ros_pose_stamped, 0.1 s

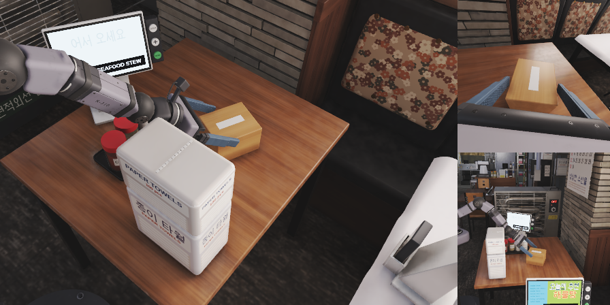R 359 -616 830, 30 -75 -59, -93 -36 -1, 128. Camera -358 -509 1611, 62 -11 -78, -12 -99 5
pose: {position: {x: 0.3592, y: -0.6164, z: 0.8296}, orientation: {x: 0.737, y: -0.505, z: 0.373, w: 0.252}}
gripper: {position: 0.1280}

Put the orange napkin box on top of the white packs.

pose: {position: {x: 0.3679, y: -0.6401, z: 0.8105}, orientation: {x: 0.737, y: -0.504, z: 0.374, w: 0.252}}
